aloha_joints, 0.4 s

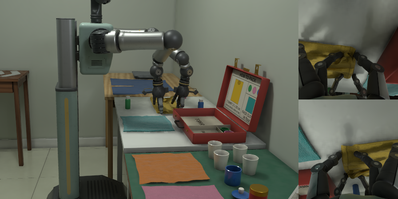R joints 97 26 -116 124 -66 -16 99, 417 -96 799, 14 4 -99, 8 100 5, 30, tips 0 -26 145, 23 102 129, 0 22 146, -23 102 129. L joints 97 -17 -126 57 -64 32 -106, 528 -98 799, -14 3 -99, -7 -100 -2, 28, tips 0 24 145, 23 -103 129, 0 -22 146, -23 -103 129. Torso joints 680. Base. Camera -22 -1912 1312, 19 95 -24, 98 -19 3
[1.689, -0.303, -2.193, 0.998, -1.115, 0.563, -1.858, 0.22, 0.000, 0.024, 0.145, 0.023, -0.103, 0.129, 0.000, -0.022, 0.146, -0.023, -0.103, 0.129, 1.689, 0.460, -2.023, 2.159, -1.150, -0.277, 1.723, 0.24, 0.000, -0.026, 0.145, 0.023, 0.102, 0.129, 0.000, 0.022, 0.146, -0.023, 0.102, 0.129, 0.680, 0.000, 0.000, 0.000]

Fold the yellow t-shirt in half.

[1.686, -0.292, -2.194, 1.009, -1.111, 0.557, -1.859, 0.12, 0.000, 0.016, 0.145, 0.023, -0.103, 0.128, 0.000, -0.016, 0.146, -0.023, -0.103, 0.129, 1.683, 0.452, -2.021, 2.148, -1.146, -0.277, 1.721, 0.16, 0.000, -0.022, 0.145, 0.023, 0.103, 0.129, 0.000, 0.017, 0.146, -0.023, 0.102, 0.129, 0.679, 0.000, 0.000, 0.000]
